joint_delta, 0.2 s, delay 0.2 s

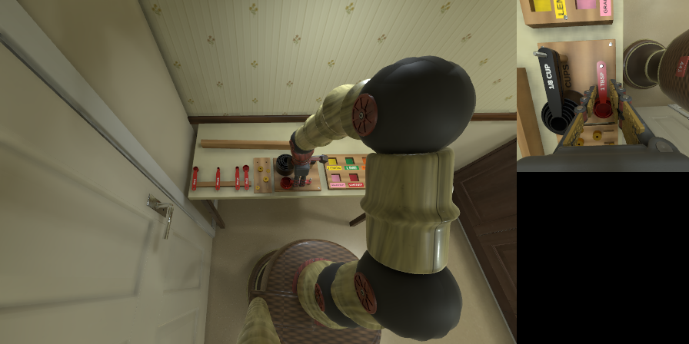R joints -13 4 37 113 -14 28 -71, 439 65 57, 0 -11 -99, -99 -11 1, 28. Torso joints 255. Camera 41 199 866, 46 4 -89, 10 -100 0

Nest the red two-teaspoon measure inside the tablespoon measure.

R464472462491538588612500
